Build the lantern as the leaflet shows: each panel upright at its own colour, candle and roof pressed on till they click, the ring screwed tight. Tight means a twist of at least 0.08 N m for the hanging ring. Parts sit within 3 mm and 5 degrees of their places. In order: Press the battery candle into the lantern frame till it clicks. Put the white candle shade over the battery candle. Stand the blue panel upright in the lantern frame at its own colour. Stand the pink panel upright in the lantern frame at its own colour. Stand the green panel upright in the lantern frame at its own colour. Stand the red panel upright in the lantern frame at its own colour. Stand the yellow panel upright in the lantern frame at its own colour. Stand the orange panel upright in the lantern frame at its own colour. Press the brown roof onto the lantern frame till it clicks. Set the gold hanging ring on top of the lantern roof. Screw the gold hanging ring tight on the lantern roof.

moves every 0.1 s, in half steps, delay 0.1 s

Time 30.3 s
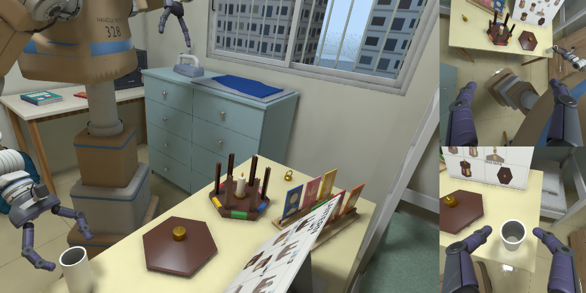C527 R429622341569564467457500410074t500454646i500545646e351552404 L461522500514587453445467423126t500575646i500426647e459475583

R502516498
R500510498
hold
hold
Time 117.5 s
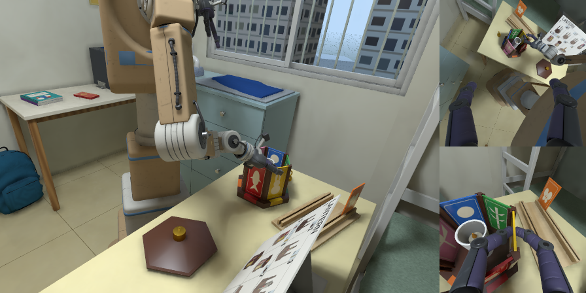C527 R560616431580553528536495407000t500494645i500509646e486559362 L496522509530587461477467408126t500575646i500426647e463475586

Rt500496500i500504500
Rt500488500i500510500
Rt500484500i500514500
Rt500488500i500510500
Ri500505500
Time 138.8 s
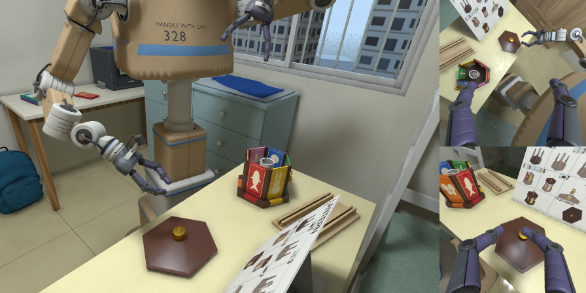C527 R472611387583555491490499401030t500477645i500523646e378561435 L523522458469587461406467500126t500575646i500426647e589475508

R520564460502506504500
R518556464500506504500
R512538476
R506522486
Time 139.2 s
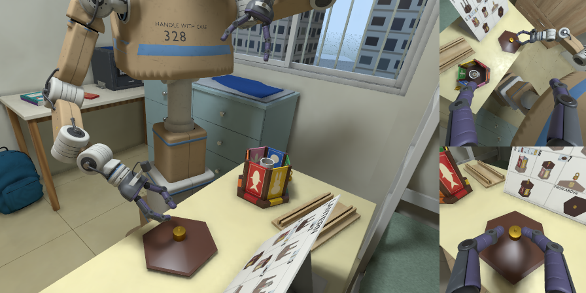C527 R476625378581557488486500401030t500477645i500523646e389563429 L523522458469587461406467500126t500575646i500426647e589475508

R502508496500502502500
hold
hold
hold
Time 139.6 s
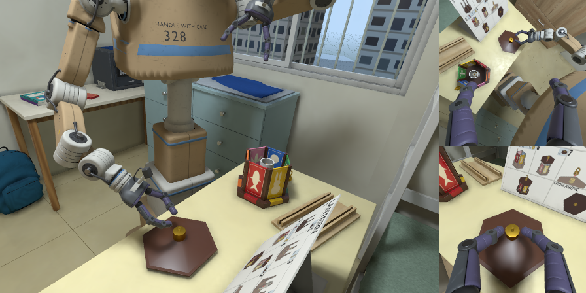C527 R477627377581557488485500401030t500477645i500523646e392564427 L523522458469587461406467500126t500575646i500426647e589475508

hold
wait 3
R508510500t500487500i500513500
R516526498t500485500i500515500
R522538498
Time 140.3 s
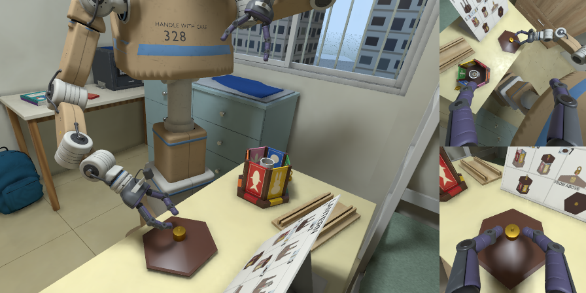C527 R478628377581557488485500401042t500470646i500528647e392564427 L523522458469587461406467500126t500575646i500426647e589475508

R520542500t500495500
R514540500500500500500
R508534500
R504522500
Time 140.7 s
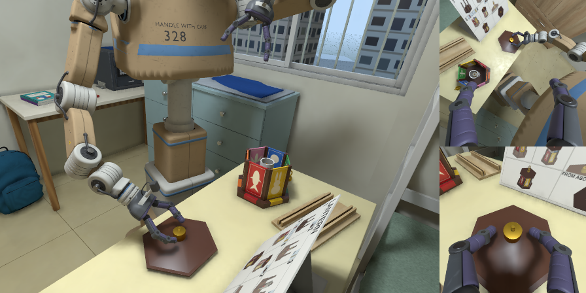C527 R482637376581557488485500401059t500462646i500537646e401564423 L523522458469587461406467500126t500575646i500426647e589475508

R502512500
hold
R500498502
hold
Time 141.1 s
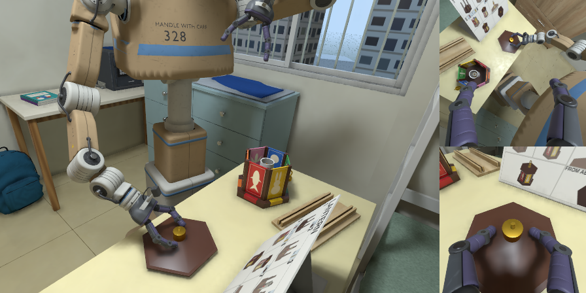C527 R482640376581557488485500401059t500462646i500537646e404563420 L523522458469587461406467500126t500575646i500426647e589475508

hold
Rt500505500i500495500
hold
Rt500505500i500495500
Rt500504500i500495500
Rt500504500i500495500
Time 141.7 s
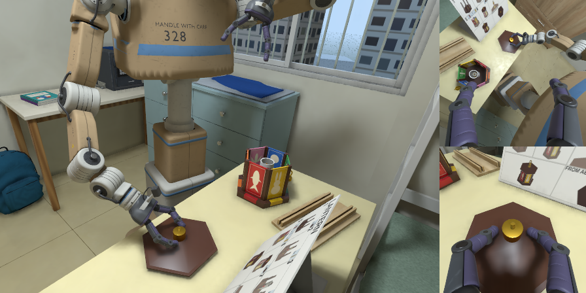C527 R482640376581557488485500401048t500468646i500532646e404563420 L523522458469587461406467500126t500575646i500426647e589475508

Rt500504500i500495500
Rt500504500i500495500
Rt500504500i500495500
Rt500504500i500495500
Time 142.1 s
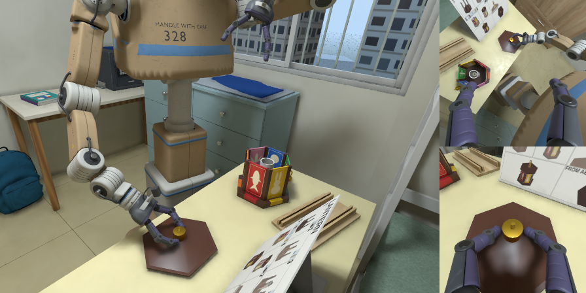C527 R482640376581557488485500401039t500472646i500527646e404563420 L523522458469587461406467500126t500575646i500426647e589475508

Rt500504500i500495500
Rt500504500i500495500
Rt500504499i500493498
Rt500514495i500478492
Rt500524490i500465483
R500486502t500526489i500463481
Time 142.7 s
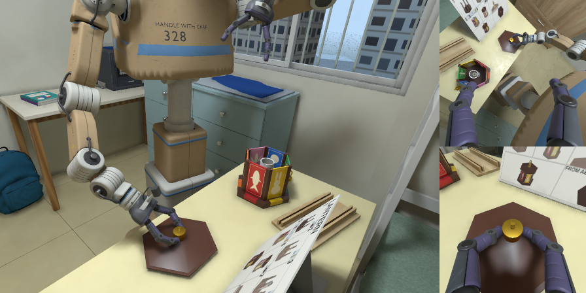C527 R482640376581557488485500401030t500476646i500522646e404563420 L523522458469587461406467500126t500575646i500426647e589475508

R500468502t500527489i500463481
R504442508500498498500
R514416518500494498500
R526404530500488500500i500462481
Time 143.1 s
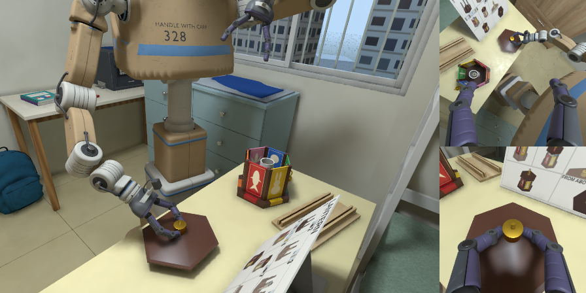C527 R483633377581557489486500401029t500477645i500522646e400564423 L523522458469587461406467500126t500575646i500426647e589475508

R540402540500484500500
R548402546500480498500
R553406553500478498500
R555412557500476498500
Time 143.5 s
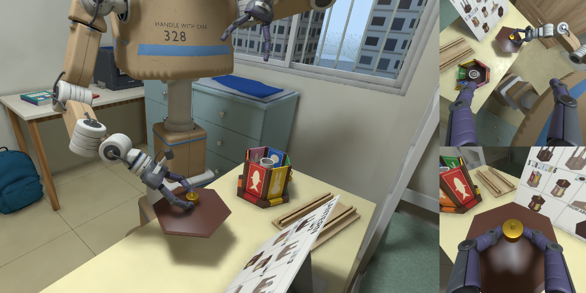C527 R491613385582558498498500400029t500477645i500522646e396564426 L523522458469587461406467500126t500575646i500426647e589475508

R559416561500474498500
R563430565500472498500
R571444571500468498500
R575462575500466498500
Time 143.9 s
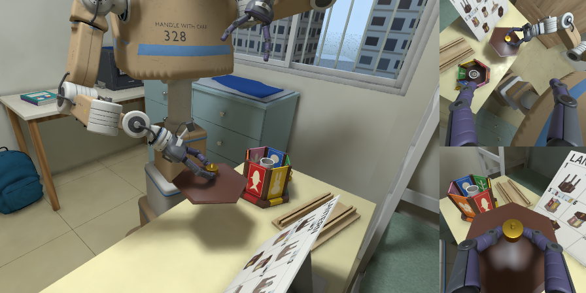C527 R504598398581557513516500401029t500477645i500522646e402563422 L523522458469587461406467500126t500575646i500426647e589475508

R579478579500466500500
R567494571500470500500
R551500555500478500500
R530500534500486500500
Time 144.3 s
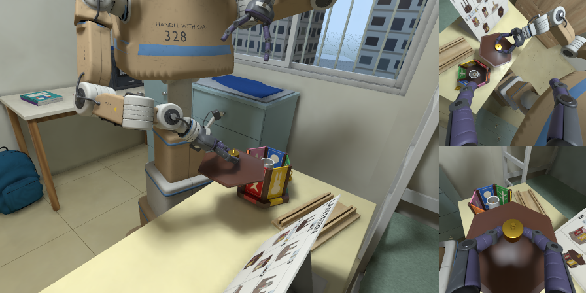C527 R519595414576557531538500407029t500477645i500522646e417561418 L523522458469587461406467500126t500575646i500426647e589475508

hold
hold
hold
hold
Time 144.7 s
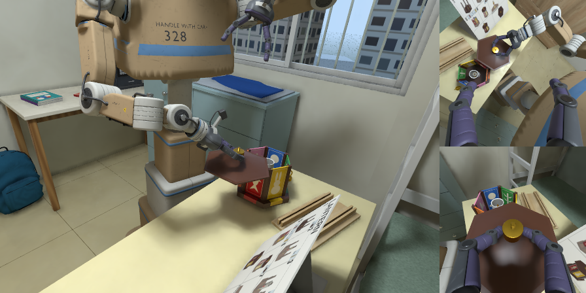C527 R521595417575558534541500409029t500477645i500522646e422560417 L523522458469587461406467500126t500575646i500426647e589475508

hold
Re490488478
Re478478460
R498496500e477472450
Re479468450
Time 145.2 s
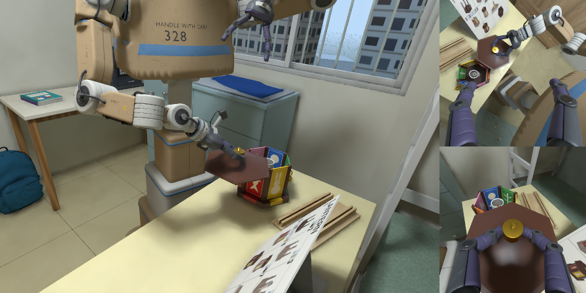C527 R522595417575558534541500409029t500477645i500522646e419558413 L523522458469587461406467500126t500575646i500426647e589475508

Re482464452
Re486462454
Re490460456
Re494458458
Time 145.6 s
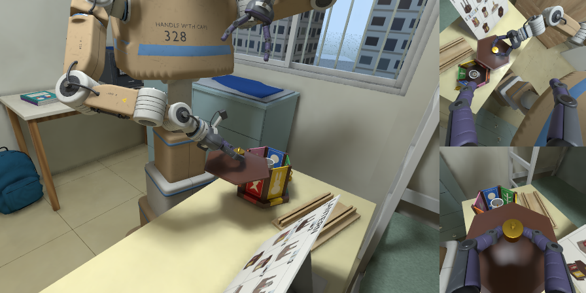C527 R522595417575558534541500409029t500477645i500522646e416552404 L523522458469587461406467500126t500575646i500426647e589475508

Re498460464
hold
hold
hold
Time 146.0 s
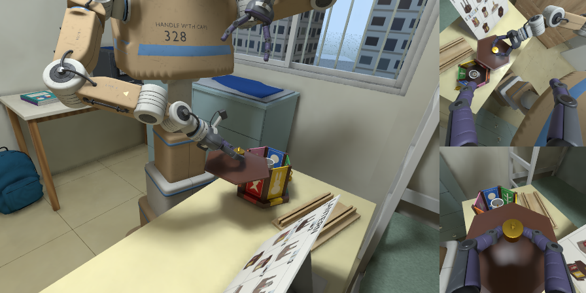C527 R522595416575557534541500409029t500477645i500522646e415545397 L523522458469587461406467500126t500575646i500426647e589475508

R508498512
R524498526
R546500548e546510514
R561498567500502498500e560512523
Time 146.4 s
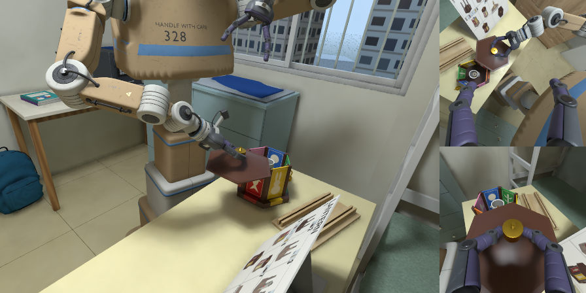C527 R524596419575557534541500409029t500477645i500522646e417546398 L523522458469587461406467500126t500575646i500426647e589475508

R573498577
R573498579500502500500
R571500577500502500500
R569500575
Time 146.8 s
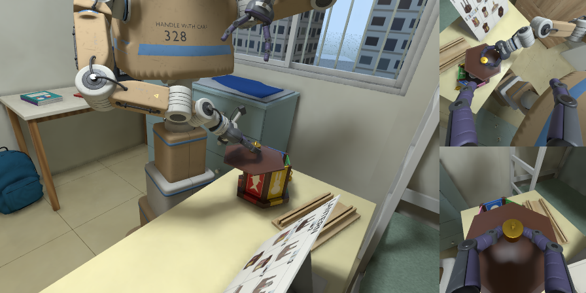C527 R538596433575557533541500409029t500477645i500522646e430548404 L523522458469587461406467500126t500575646i500426647e589475508

R559504563500502500500
R544510548
R524516528
R508520512
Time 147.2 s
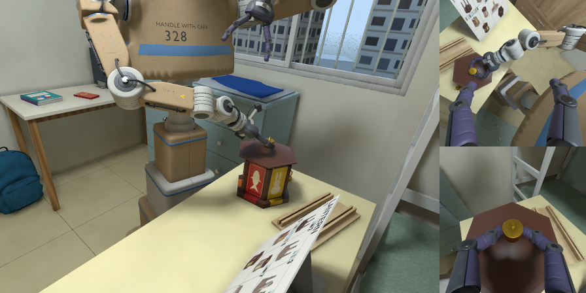C527 R551598446575557533540500408029t500477645i500522646e443550414 L523522458469587461406467500126t500575646i500426647e589475508

R498518502
R496516500
R496512500e504498500
R496508500e504496500
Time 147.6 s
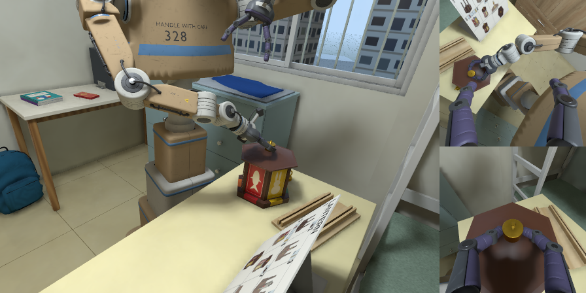C527 R553603448575557533540500408029t500477645i500522646e445551417 L523522458469587461406467500126t500575646i500426647e589475508

R496508500e504498502
R496508500e504500504
Re504500502
hold
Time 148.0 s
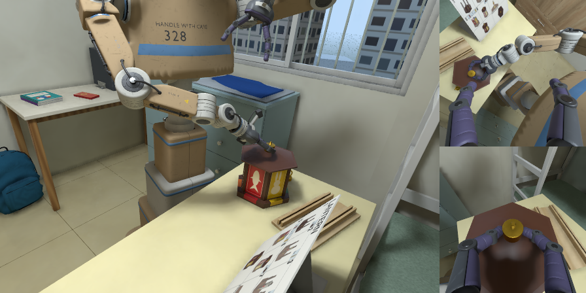C527 R553603448576556533540500408029t500477645i500522646e445551417 L523522458469587461406467500126t500575646i500426647e589475508

hold
R498502500
R498498500
R498494500
R498492500
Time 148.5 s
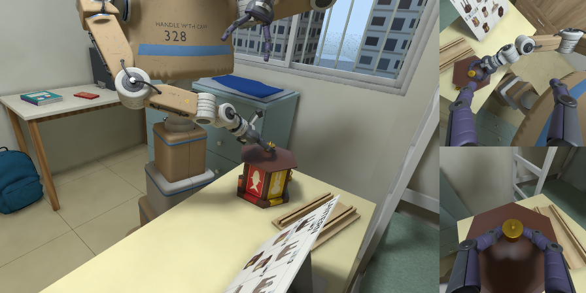C527 R553603448575557533540500408029t500477645i500522646e445551417 L523522458469587461406467500126t500575646i500426647e589475508

R498492500
hold
hold
Rt500514496i500479493 L512500496502494498500t500488500i500512500e504498510
Rt500501500i500499500 L530506486502486498500e506492524
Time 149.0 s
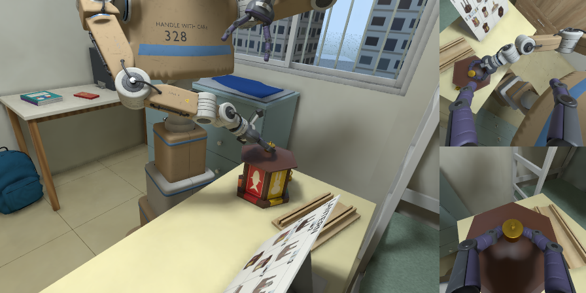C527 R553603448575557532540500408029t500477645i500522646e445551417 L523522458469587461406467500126t500575646i500426647e589475508

Rt500498500i500502500 L558512477504476498500t500489500i500511500e510490538
Rt500496500i500504500 L578516469506468496500t500493499i500510499e510484542
Rt500490500i500511500 L592520463506464496500t500494500i500511500e502478538
R496496500t500484500i500516500 L592522463506462496500t500495500i500511500e498478528
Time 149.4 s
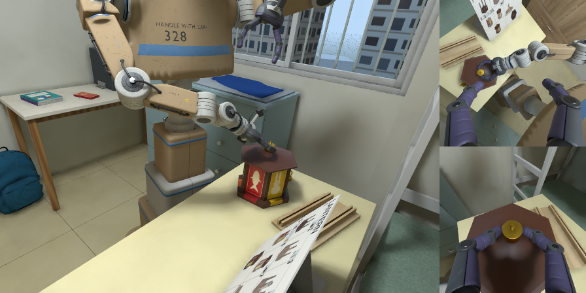C527 R553602448576557532539500408035t500473646i500524647e445551417 L535525454476589460406468485104t500560646i500440647e591473515

R494474500t500489500i500512500 L590526465506460496500t500494500i500512500e496478520
R490450498t500495500 L586528469506460494500t500493500i500512500e492478508
R466440488 L584532471506462496500t500492500i500512500e496492498
R440444475 L582538475506466496500t500492500i500505500
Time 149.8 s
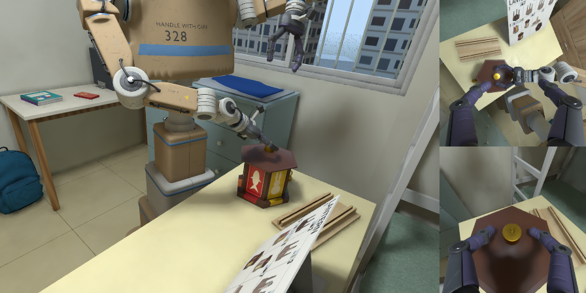C527 R552598448576557532539500408062t500460646i500538647e444550415 L554531446489591460413471459081t500553646i500455647e590468519

R418456463 L578548481504474496500t500492500i500505500
R404466459e415494449 L574560487502482496500t500492500
R398472457e407488451 L570572495502490498500t500497500i500501500
R396472457e404482457 L566582503t500496499i500512498
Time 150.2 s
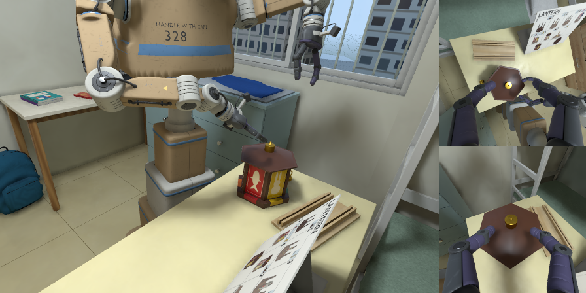C527 R537588441576557532539500408062t500460646i500539647e430549405 L572541442497593462423474442064t500543646i500462647e592473518

R396472457e402478463 L554590513t500497500i500501500
R398472457e402472469 L542594518498498498500t500492499i500510498
R398474457e402466475 L530592522498494498500t500498501i500495501
R398472457e400458481 L522586524500490500500
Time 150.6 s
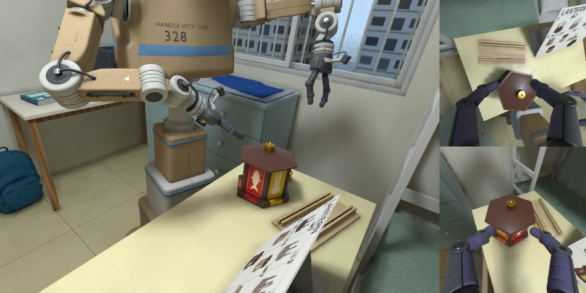C527 R517583431576557532539500408062t500460646i500539647e409545397 L584560443498593463424475440054t500538646i500467646e595484521

R398472457e400452487 L512574524502482502500t500502500
R396472455e396444493 L506560522504474502500
R396474455 L500548520506468502500
R398472455 L498540516506464502500
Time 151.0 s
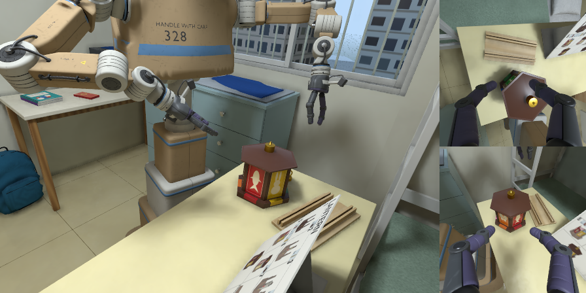C527 R496577422576557532539500408062t500460646i500539647e388535394 L588576448502594465432475431057t500537646i500464647e597492523

R396472455 L498538516508462502500
R398472457 L496538516508462502500
R406474459 L496538518508462502500
R418476465 L498536518506462502500
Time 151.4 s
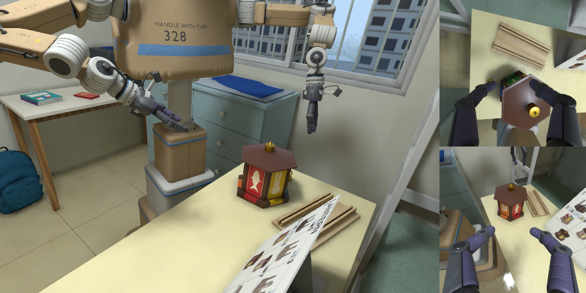C527 R475572412576557532539500408062t500460646i500539647e368520398 L588585451508596472453479414058t500537646i500463647e596496519

R438482475 L500538518506462504500
R460488484 L498540518506462504500
R484494494 L498538518506464504500
R494496498 L498540518506464504500
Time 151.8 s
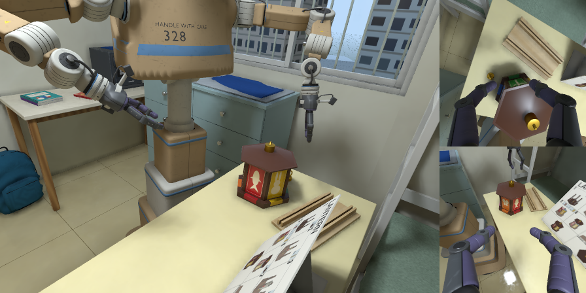C527 R462568406576557532539500408062t500460646i500539647e359509402 L588594455512597479479482404058t500537646i500463647e595501515

L498540520506464504500
L498540520506462506500
L498540520504462506500
L496540522504462506500
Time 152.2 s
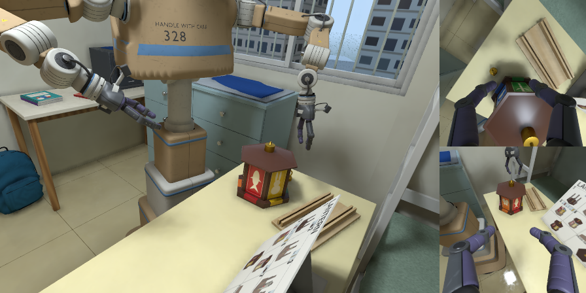C527 R461568405575557532539500408062t500460646i500539647e358508402 L588603458513598487506486401058t500537646i500463647e594506511

L496542522504462506500
L496542522504462508500
L496542522502464508500
L496544522502462508500
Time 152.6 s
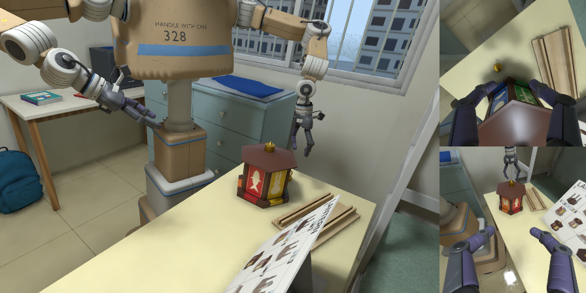C527 R461568405575557532539500408062t500460646i500539647e358508402 L587612463511599494534490406058t500537646i500463647e592512510

L496542522502462506500
L496544524502462508500
L496542524500462508500
L496544524502462508500
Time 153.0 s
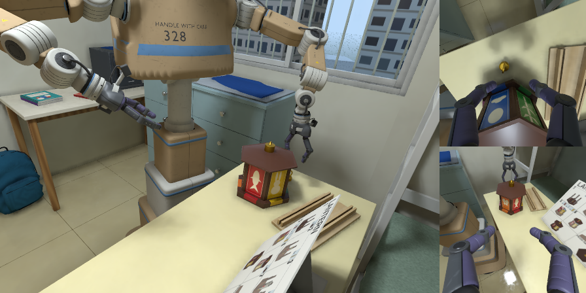C527 R461568405575557532539500408062t500460646i500539647e358508402 L586621467507600498558494419058t500537646i500463647e591519511

L496540522502466506500
L494536520502470506500
L496526516500476504500
L498514510500484502500
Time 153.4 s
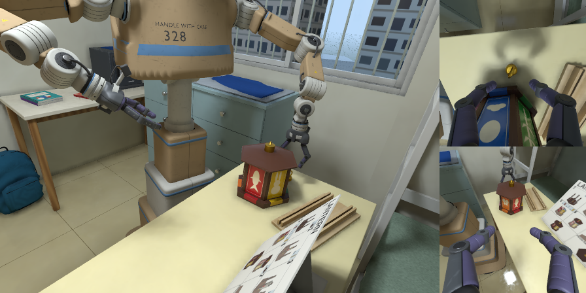C527 R461568405575557532539500408062t500460646i500539647e358508402 L585630471502600500577499436058t500537646i500463647e589525512

L500504506
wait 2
L500498502
hold
L500506502498500502500
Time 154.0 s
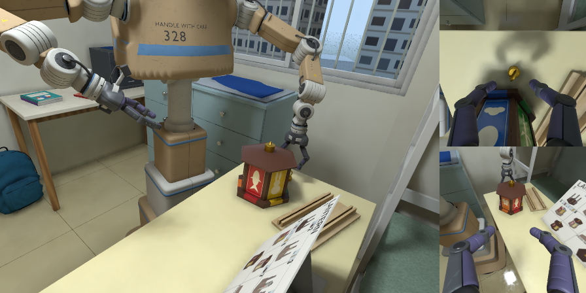C527 R461568405575557533539500408062t500460646i500539647e358508402 L585632472501600501581500441058t500537646i500463647e589526513

L502522502
L502540500
L502550498
L502550500498500500500
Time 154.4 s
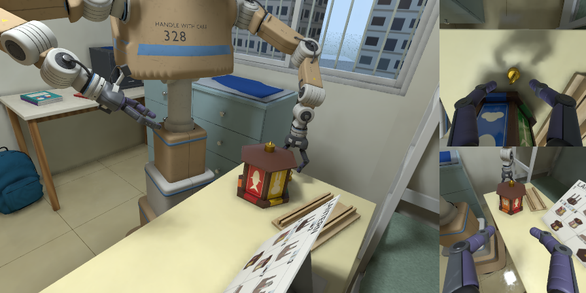C527 R461568405575557532539500408062t500460646i500539647e358508402 L585637472500600500581500442058t500537646i500463647e587529511

L502542502
L500530502
L500520502
L500508502
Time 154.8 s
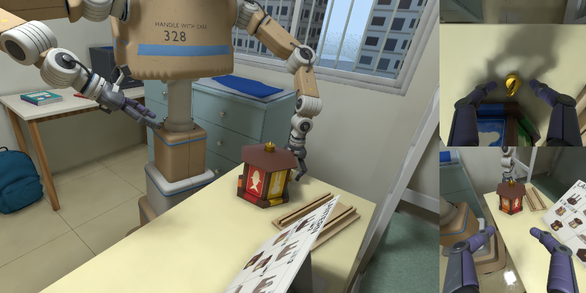C527 R461568405575557532539500408062t500460646i500539647e358508402 L585647472499600500581500441058t500537646i500463647e582535508

hold
L498498502
hold
hold
L500498502
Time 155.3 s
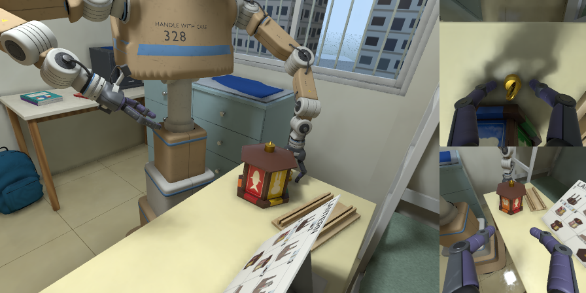C527 R461568405575557533539500408062t500460646i500539647e358508402 L585648472500600499581500442058t500537646i500463647e581536508

Lt500495500i500505500
hold
Li500505500
Lt500495500i500505499
Li500505499
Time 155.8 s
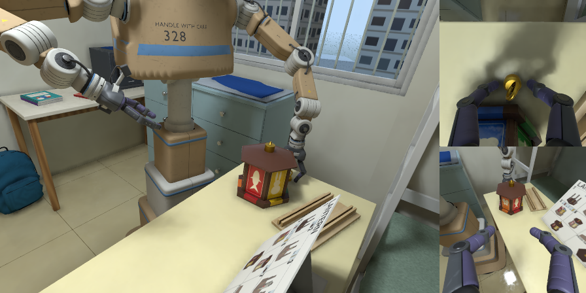C527 R461568405575557533539500408062t500460646i500539647e358508402 L585648472500600499581500442048t500533646i500468647e581536508

Lt500495500i500505500
Lt500495500i500504500
Li500504500
Lt500496500i500505500
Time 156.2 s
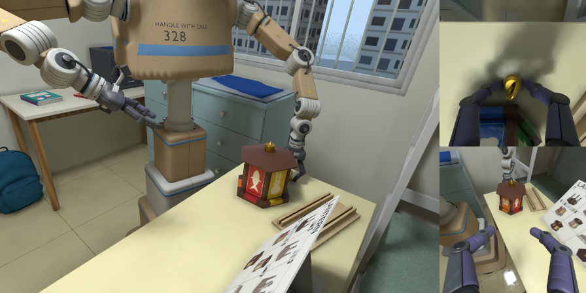C527 R461568405575557533539500408062t500460646i500539647e358508402 L585648472500600499581500442037t500526646i500473646e581536508

Lt500496500
Lt500496500i500504500
Lt500496500i500505500
Lt500499499i500503499
Lt500494498i500509497
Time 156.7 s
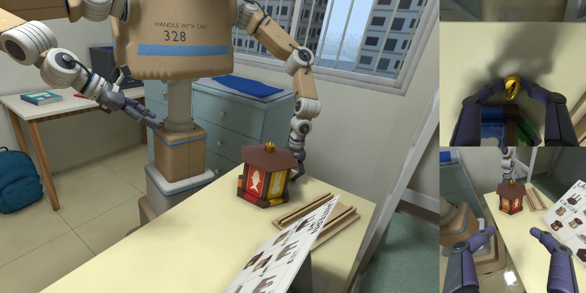C527 R461568405575557533539500408062t500460646i500539647e358508402 L585648472500600499581500442029t500522646i500477647e581536508

Lt500490496i500516494
Lt500488496i500517494
hold
hold
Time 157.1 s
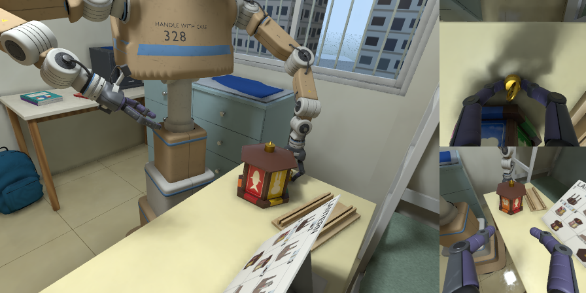C527 R461568405575557533539500408062t500460646i500539647e358508402 L585648472500600499581500442026t500521645i500479646e581536508

hold
hold
L498494504
hold
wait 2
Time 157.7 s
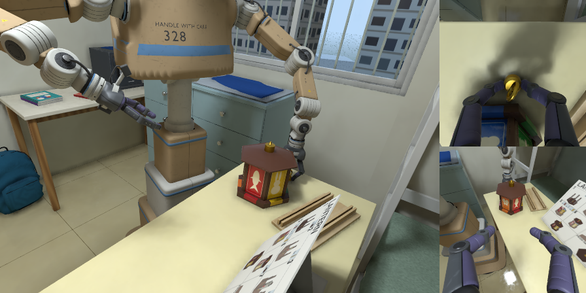C527 R461568405575557533539500408062t500460646i500539647e358508402 L585648472500600499581500441025t500521645i500479646e582536508

L502480504
L502460504
L500432504
L500408504
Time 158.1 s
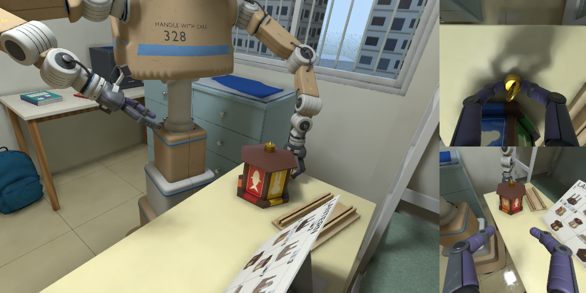C527 R461568405576557533539500408062t500460646i500539647e358508402 L585644472500600499581500442025t500521645i500479646e584534510

L502394504e538434520
L502394504
L500392502502498502500
L498394502502494502500
